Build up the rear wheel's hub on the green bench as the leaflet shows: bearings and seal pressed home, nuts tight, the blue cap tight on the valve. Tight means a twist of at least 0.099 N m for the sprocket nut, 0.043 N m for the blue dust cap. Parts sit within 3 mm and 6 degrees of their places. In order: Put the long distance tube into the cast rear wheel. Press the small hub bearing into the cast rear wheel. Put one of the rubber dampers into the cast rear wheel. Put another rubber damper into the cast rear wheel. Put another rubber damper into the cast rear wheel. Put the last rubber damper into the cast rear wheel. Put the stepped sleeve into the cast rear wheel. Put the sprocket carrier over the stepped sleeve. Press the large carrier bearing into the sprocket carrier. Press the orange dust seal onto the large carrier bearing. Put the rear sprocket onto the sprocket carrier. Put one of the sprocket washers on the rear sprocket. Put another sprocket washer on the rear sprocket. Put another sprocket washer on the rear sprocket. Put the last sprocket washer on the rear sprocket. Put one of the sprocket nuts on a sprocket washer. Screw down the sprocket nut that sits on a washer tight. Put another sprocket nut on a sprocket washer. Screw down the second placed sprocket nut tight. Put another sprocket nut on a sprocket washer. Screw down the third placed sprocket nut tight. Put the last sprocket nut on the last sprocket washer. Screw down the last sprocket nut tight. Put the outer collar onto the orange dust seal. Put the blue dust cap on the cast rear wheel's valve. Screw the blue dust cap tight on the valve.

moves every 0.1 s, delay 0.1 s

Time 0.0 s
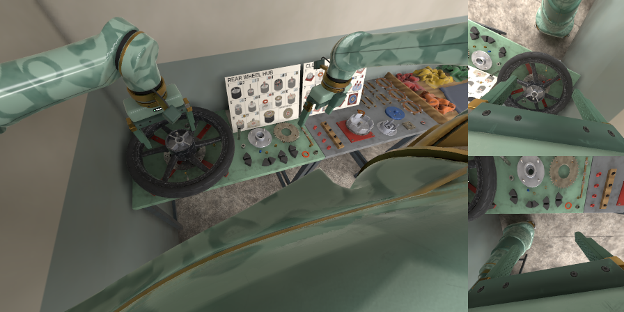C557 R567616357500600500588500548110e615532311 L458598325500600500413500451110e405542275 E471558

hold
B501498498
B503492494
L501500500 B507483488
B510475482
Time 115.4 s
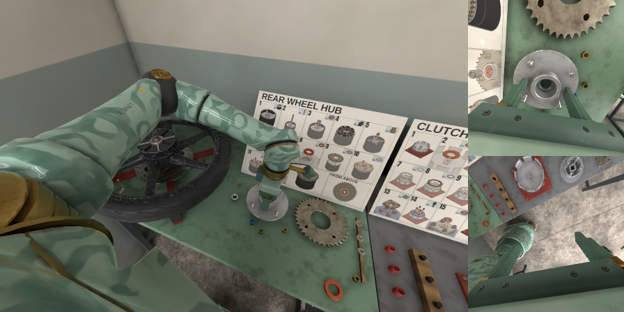C544 R629554211500600500582500443110e585489154 L527626328500600500463500407072e460547344 E535545

L500501500500500500484
hold
hold
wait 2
L500493500
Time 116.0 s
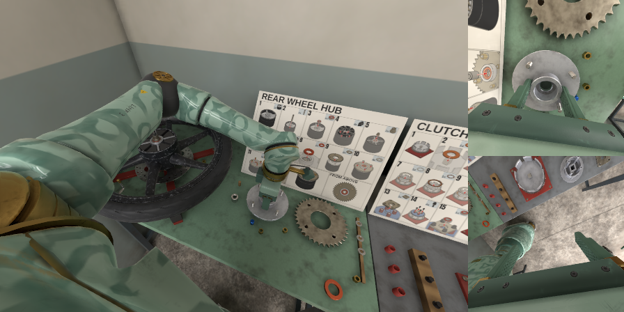C544 R629554211500600500582500443110e585489154 L527627328500600500463500407057e460548344 E535545

L498485500
L493473503
L485461507
L475455512
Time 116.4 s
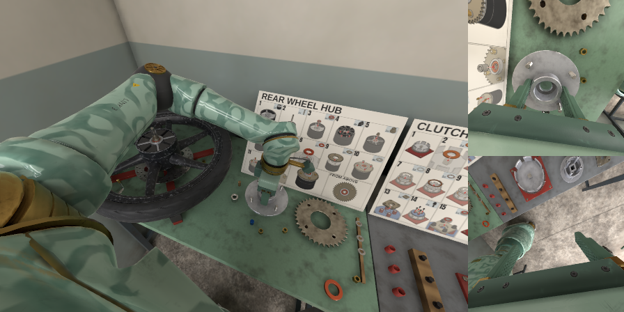C544 R629554211500600500582500443110e585489154 L524619329500600500463500407057e458544344 E535545

L466454516
L460456518
L457459519
L454465521500500500500
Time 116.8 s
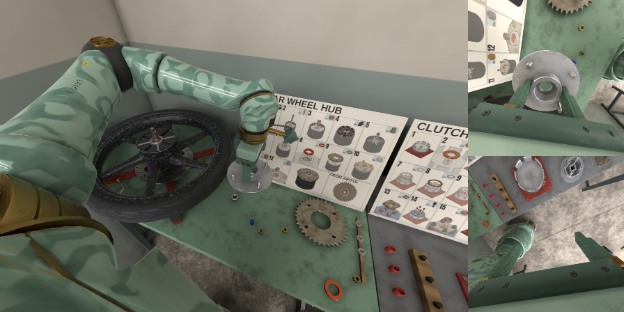C544 R629554211500600500582500443110e585489154 L509600336500600500463500407057e441533343 E535545

L451469523
L448473524
L447477524
L446480525
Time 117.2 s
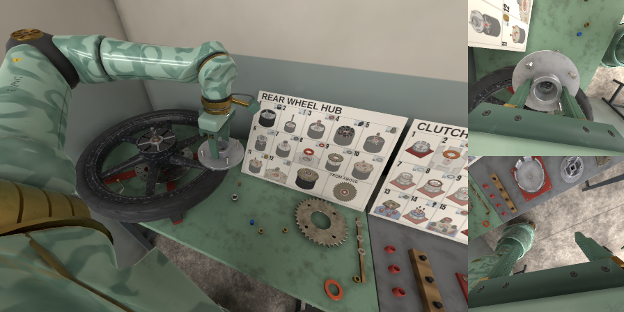C544 R629554211500600500582500443110e585489154 L488588347501600500463500407057e418529337 E535545

L446481525
L446481525
L446481525
L446483525
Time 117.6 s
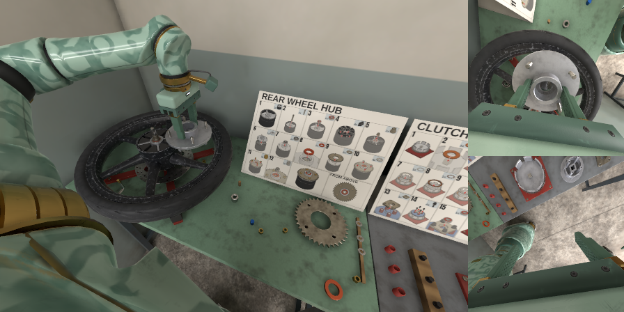C544 R629554211500600500582500443110e585489154 L464580358501600500463500407057e401533327 E535545

L445487525
L448495523
L453502521
L465511516
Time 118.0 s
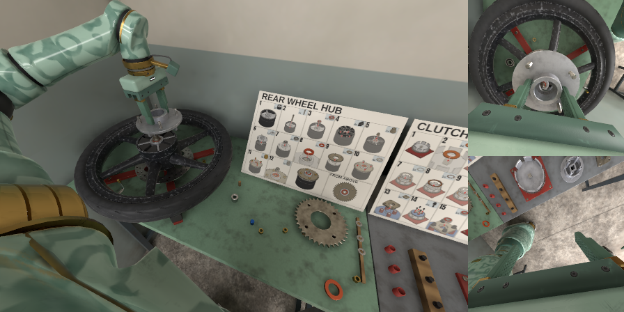C544 R629554211500600500582500443110e585489154 L441577368501600500463500407057e392539320 E535545

L477517511
L487515505
L495509501
L499504500
